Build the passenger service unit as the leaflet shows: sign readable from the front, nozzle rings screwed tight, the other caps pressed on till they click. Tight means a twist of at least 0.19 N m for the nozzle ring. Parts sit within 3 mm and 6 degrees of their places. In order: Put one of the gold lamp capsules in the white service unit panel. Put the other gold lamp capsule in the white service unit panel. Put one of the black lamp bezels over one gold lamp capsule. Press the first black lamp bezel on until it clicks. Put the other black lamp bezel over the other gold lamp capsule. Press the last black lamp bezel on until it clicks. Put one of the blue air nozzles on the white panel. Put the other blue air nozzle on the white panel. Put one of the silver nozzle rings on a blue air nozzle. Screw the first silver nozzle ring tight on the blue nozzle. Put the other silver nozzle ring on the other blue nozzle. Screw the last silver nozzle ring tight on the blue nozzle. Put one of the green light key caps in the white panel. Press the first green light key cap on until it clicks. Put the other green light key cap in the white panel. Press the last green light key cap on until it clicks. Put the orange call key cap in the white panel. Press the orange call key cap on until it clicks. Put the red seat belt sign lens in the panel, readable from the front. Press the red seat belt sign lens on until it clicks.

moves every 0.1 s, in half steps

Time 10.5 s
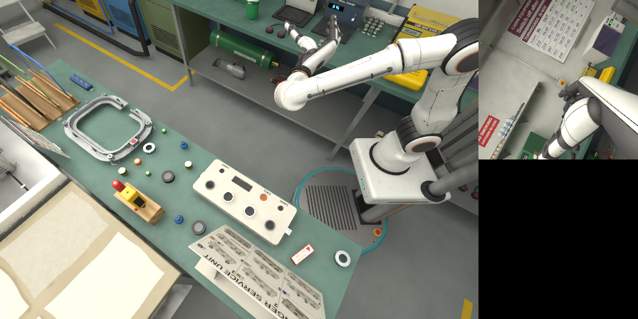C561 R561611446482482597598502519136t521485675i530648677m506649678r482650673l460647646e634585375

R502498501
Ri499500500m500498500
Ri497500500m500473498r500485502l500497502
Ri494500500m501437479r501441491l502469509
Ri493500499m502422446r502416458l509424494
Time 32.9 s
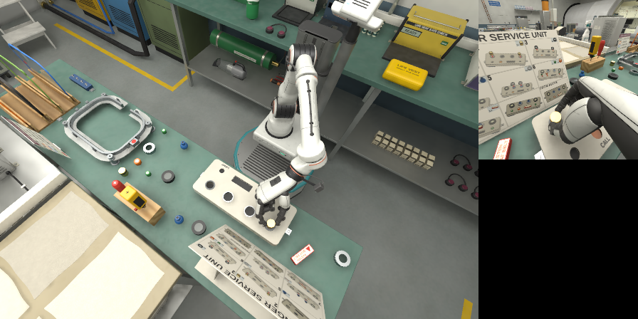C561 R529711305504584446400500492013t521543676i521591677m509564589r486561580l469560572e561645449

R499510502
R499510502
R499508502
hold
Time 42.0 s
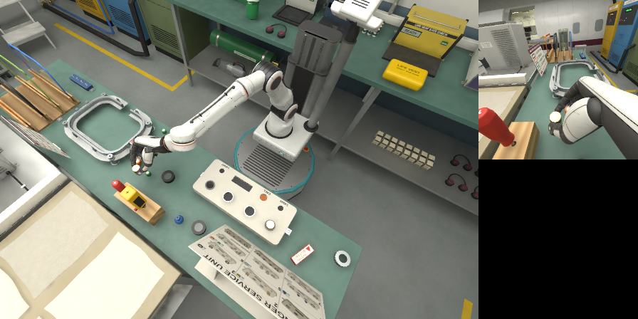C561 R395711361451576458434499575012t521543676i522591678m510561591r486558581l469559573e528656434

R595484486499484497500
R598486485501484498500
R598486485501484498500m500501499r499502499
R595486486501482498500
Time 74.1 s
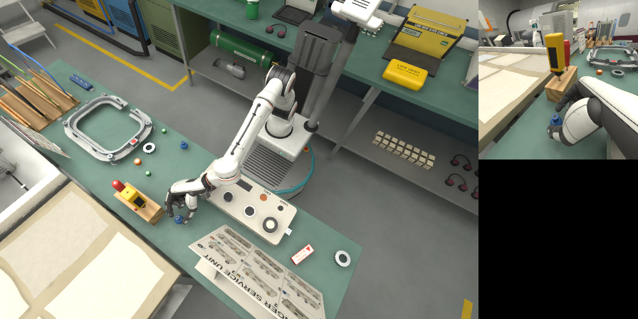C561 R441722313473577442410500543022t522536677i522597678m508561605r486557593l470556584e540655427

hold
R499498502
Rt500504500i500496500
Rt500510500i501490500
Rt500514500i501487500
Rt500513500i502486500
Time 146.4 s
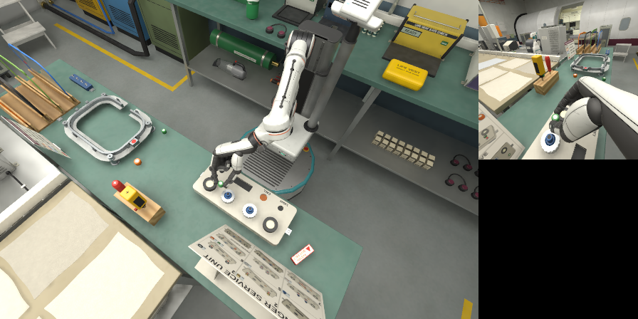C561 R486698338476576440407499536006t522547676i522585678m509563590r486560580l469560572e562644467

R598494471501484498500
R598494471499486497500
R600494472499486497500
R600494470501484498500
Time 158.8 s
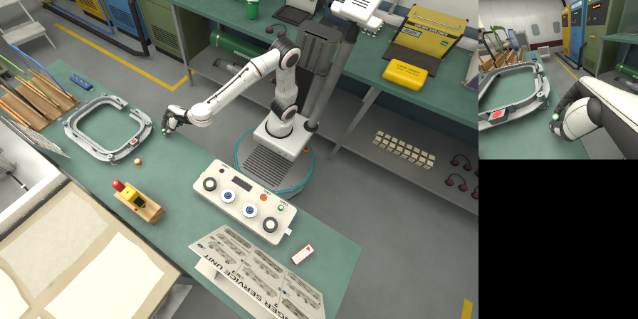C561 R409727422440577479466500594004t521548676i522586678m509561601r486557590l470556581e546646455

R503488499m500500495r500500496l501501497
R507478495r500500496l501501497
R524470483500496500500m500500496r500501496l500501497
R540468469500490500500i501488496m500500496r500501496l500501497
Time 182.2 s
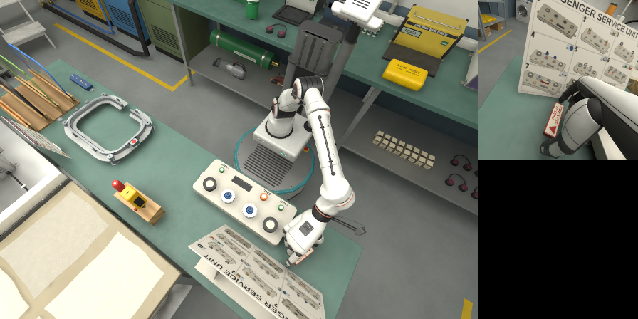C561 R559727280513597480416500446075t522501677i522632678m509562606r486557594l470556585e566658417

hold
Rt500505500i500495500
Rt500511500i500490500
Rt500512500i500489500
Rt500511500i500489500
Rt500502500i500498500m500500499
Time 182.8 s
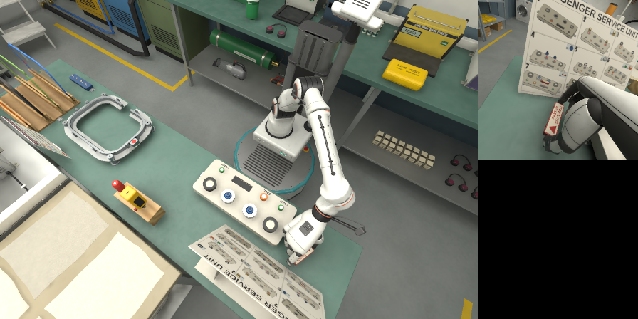C561 R559727280513597480416500446058t522512677i522621678m509562606r486557594l470556585e566658417

Rt500506500i500494500m500500497r500500497l501500498
Rt500512500i501488500m500499495r500500496l501500496
Rt500514499i501486499r500500496
R501490503t500516499i501484499m500500495r500500496l501501496
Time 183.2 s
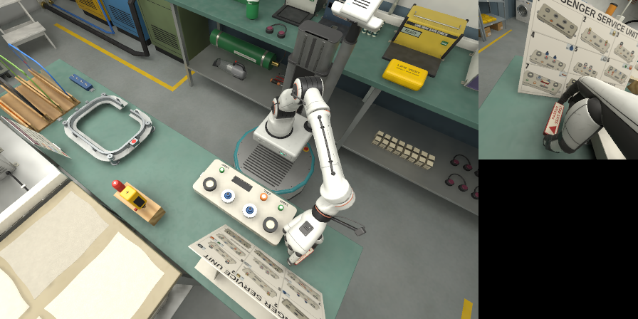C561 R559727280513597480416501446055t521513677i522619678m509561601r486557590l470556581e566658417

R501480503t501516499m500500495r500500496l501501496
R497464505500504500500r500500496
R492446512500512500500m500500496r500501496l500501497
R483430525500520500500m500500496r500501496l500501497
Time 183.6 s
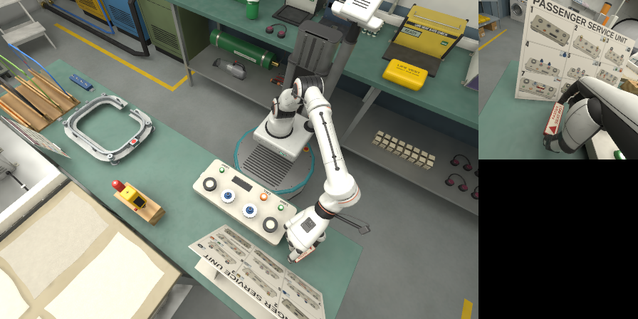C561 R558720280512597480413501450055t521514677i521619678m509561596r486557585l470557577e566658418

R470422541499526502500
R458426557499530502500m500501496r499501496l500501497
R448442568500532500500
R441458576503534499500
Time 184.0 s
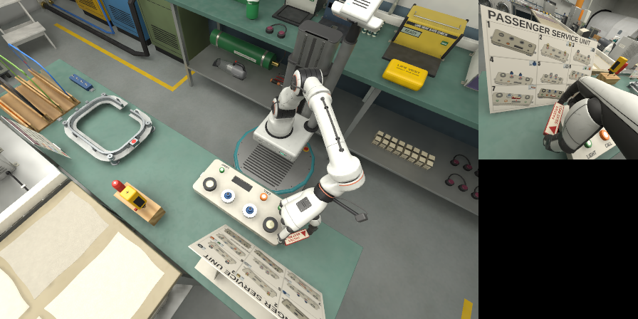C561 R548704293507597476404500473056t522514677i521619678m509562591r486558581l469558573e565654424

R437472580503536499500m500502498r500502499l500501499
R437480580502536501500
R436484582504536502500
R437484580504536502500r499502499
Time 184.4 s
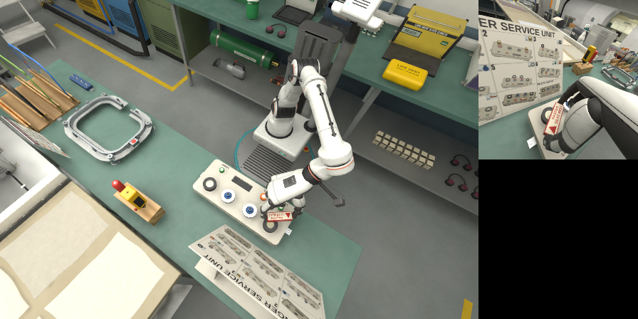C561 R534700310501597475400501499057t522514677i521619678m509564589r486560580l469559573e563650433

R437486580504536502500
R437486580502536501500
R436488582502536501500
R436492582504536500500
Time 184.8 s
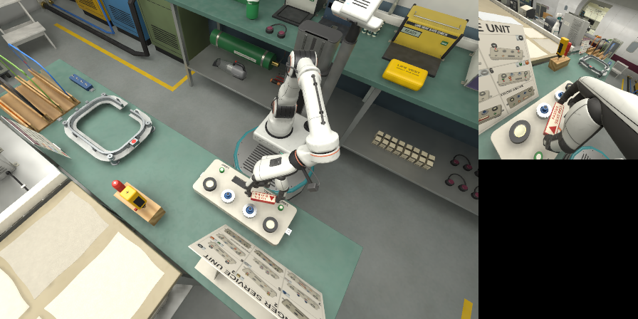C561 R521698327494597475403501525057t522514677i521619678m509564589r485561580l469559572e561647441

R433498583504538500500
R435512579504536502500
R439530576504532502500
R451548560502528501500
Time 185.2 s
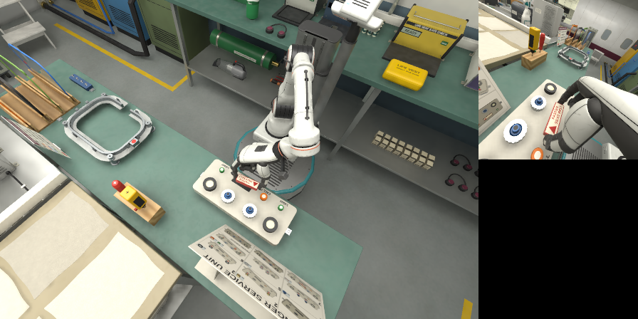C561 R509700342489597478411501546057t522514677i521619678m509564589r485561580l469559572e560646448

R466560541502526501500
R482558522504518500500
R492542512
R497522505502504501500
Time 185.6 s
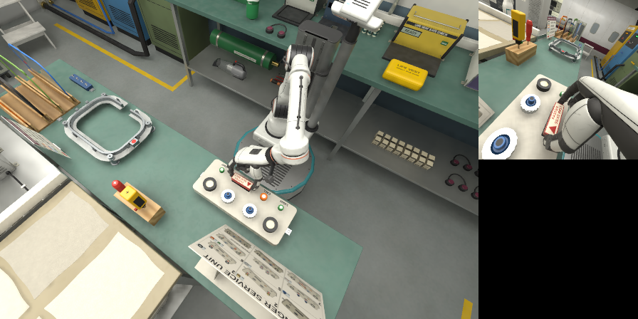C561 R504713348486597480418500557057t522514677i521619678m509564589r485561580l469559572e559646447

R500508504
hold
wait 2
R500500500
R498502499
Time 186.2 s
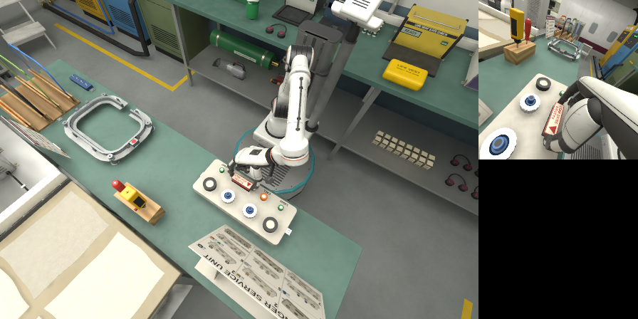C561 R504713348486597481419500558057t522514677i521619678m509564589r485561580l469559572e559646447

R498504499
R499508502
R501510503
hold
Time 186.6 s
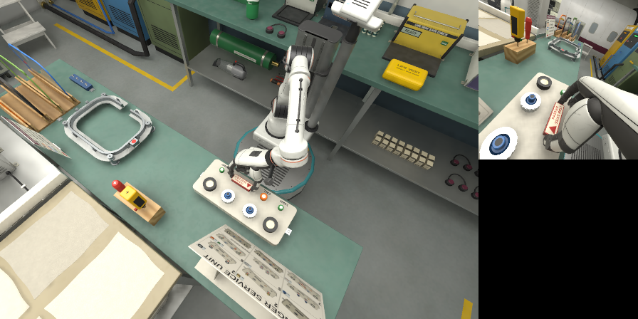C561 R504715347486597481419500558057t522514677i521619678m509564589r485561580l469559572e559646446

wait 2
R499500502t500508500i500492500
Rt499500500i500500501
Rt500499500i500501500
Rt500498500i500501500
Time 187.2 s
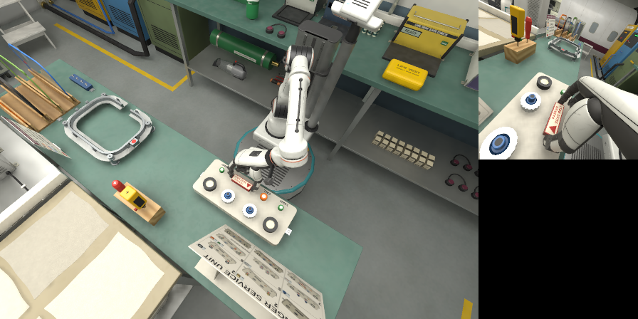C561 R504715347486597481419500558059t521513677i521621679m509564589r485561580l469559572e559646446

Rt500498500i500501500
Rt500497500i500502500
Rt500490500i500508500m500498506r500497504l501497503
Rt500488500i501510500m500499508r501496505l500498504
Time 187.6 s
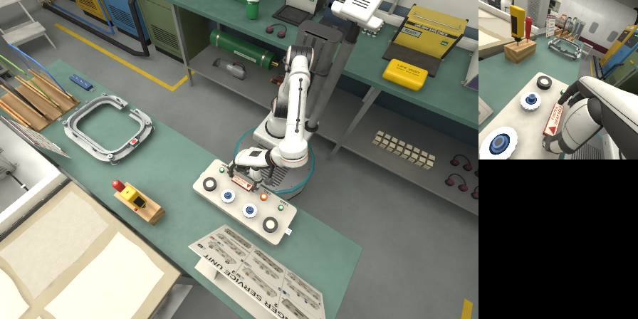C561 R504715347486597481419500558061t522511677i521623678m509564589r485561580l469559572e559646446

Rt499489500i500506500m500499508r500499507l501497508
Rt500493499m500500509r500499505l500500505
R499492502t500498500m500499508l501499503
R499480502t500503500i500499500r500500503l501500502
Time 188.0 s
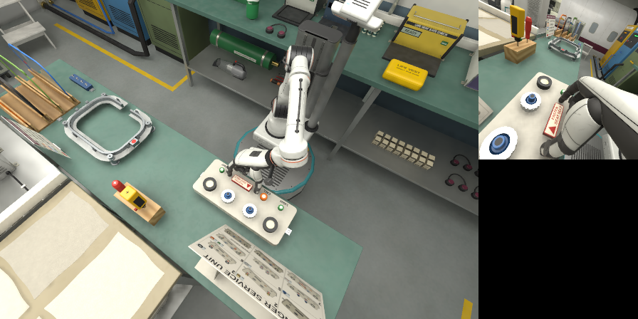C561 R504715347486597481419500558077t521498676i521631678m509562602r486558588l469557580e559646446

R495468506501500503500t500504500m500500503r500500503l501500502
R485462512504502506500t500504500r500500503l501500502
R471470521506504510500r500500503l500500503
R455484531508504511500r500500503
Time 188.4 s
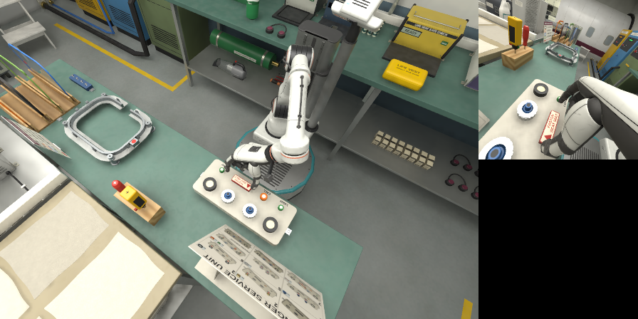C561 R501709349483597483419496559073t522502677i521630678m509562605r486557591l470556582e559646447

R451496534506502510500
R455502531505502507500l501499501
R471510521
R485514512
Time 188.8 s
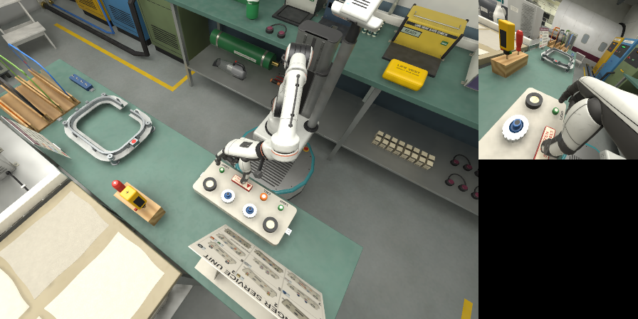C561 R492708356477596487421489560072t522503677i521630678m509562605r486558593l470556585e558645449

R495520506
R498524504
R501532503
R501544503
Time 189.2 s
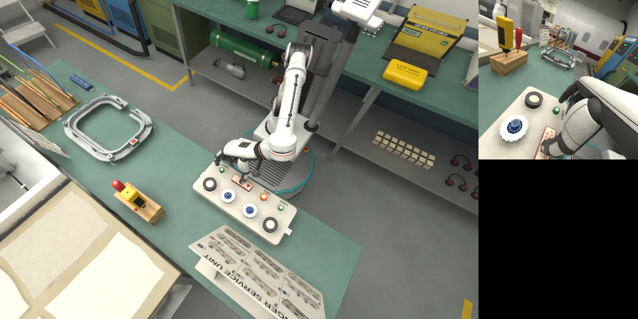C561 R491711357478596485420491560072t522503676i521630678m509562605r486557593l470555585e558645450

R501546503
R500544500508502506500
Rt497499501
Rt496498501
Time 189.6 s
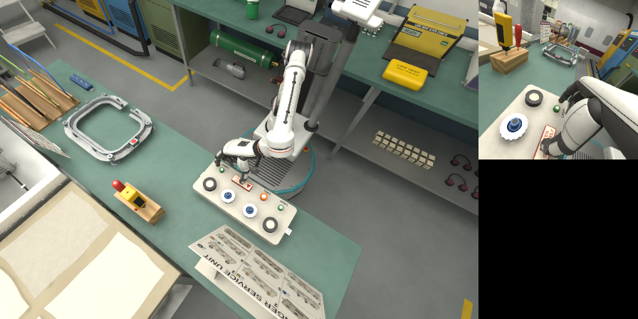C561 R491712357481596482420495560070t524504676i521630678m509562605r486557593l470555585e558645452

hold
R499532497t497501500i500497500
R499514497t498503500m500500499l500500499
R501486503t498509500i500493501m500500496r500500497l500501497
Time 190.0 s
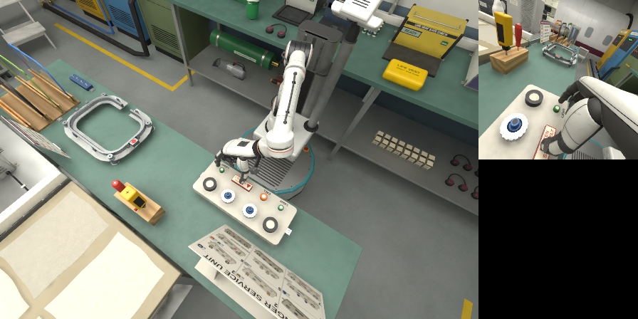C561 R491712357481597483420495560069t523505677i521628678m509562605r486557593l470555585e558645451

R507454513509502509500t499516500i501487501m500499495r500500496l501500496
R515428528503502504500t500515500i501487500m500500495r500500496l501501496
R526422545498500499500t500493500i500505499m500500504r500500503l500500502
R533426555496500495500r500500503l500500503
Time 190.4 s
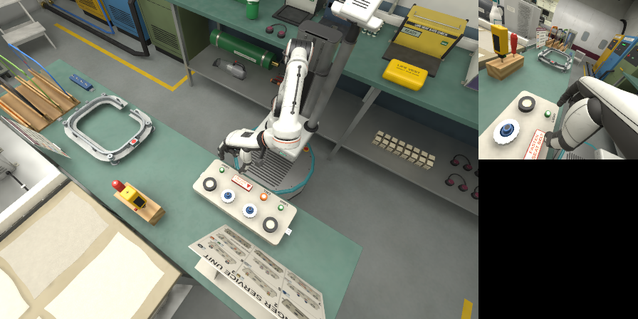C561 R493701361479597485421492561047t522520677i522615679m509562600r486557589l470556581e560644456

R534426560495500493500
R534434558496500491500r500500502l500500501
R531446549496500494500r500500501l500500501
R523464539498500495500
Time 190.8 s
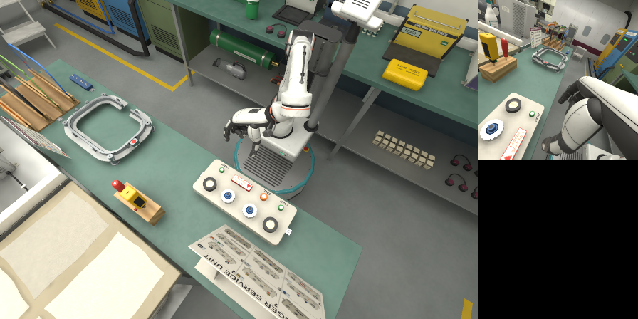C561 R502685373483597481420499560067t522506677i522627678m509562606r486557594l469556584e562644469

R515484528
R508496515
hold
R501500503
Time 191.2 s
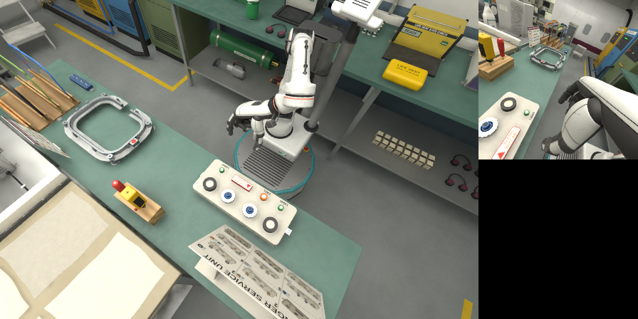C561 R504683377485597480420500560067t522506677i522627678m509562606r486557594l469556585e563644472

hold
hold
hold
hold
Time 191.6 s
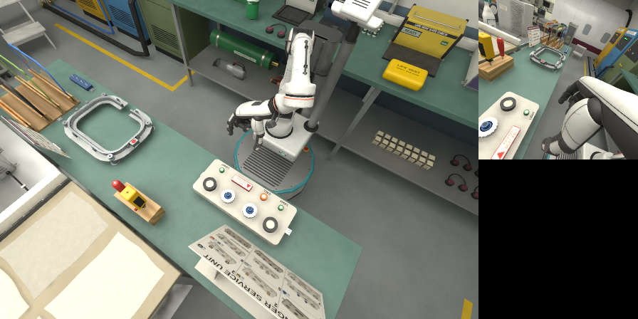C561 R504683377485597481420500560067t522506677i522627678m509562606r486557594l469556585e563644472

hold
hold
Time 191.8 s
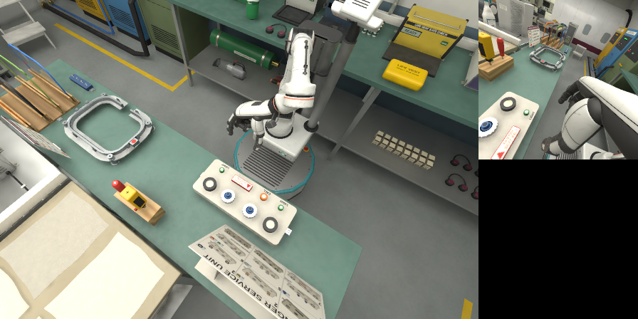C561 R504683377485597481420500560067t522506677i522627678m509562606r486557594l469556585e563644472

hold
hold
hold
hold
hold
hold
hold
hold
hold
hold
hold
hold
hold
hold
hold
hold
hold
hold
hold
hold
hold
hold
hold
hold
hold
hold
hold
hold
hold
hold
hold
hold
hold
hold
hold
R500500500
hold
R499500502
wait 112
done
